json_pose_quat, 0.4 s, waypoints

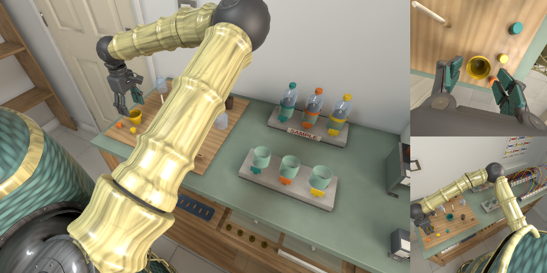R 522 261 92, 1 -1 -100, -99 -14 -1, 74. Camera 120 -429 627, 56 45 -70, 59 -81 -5
{"arm": {"position": [0.522, 0.261, 0.092], "rotation": [0.001, -0.753, 0.657, -0.007], "gripper": 0.074}}

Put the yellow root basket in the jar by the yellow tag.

{"arm": {"position": [0.522, 0.261, 0.088], "rotation": [0.001, -0.753, 0.658, -0.007]}}
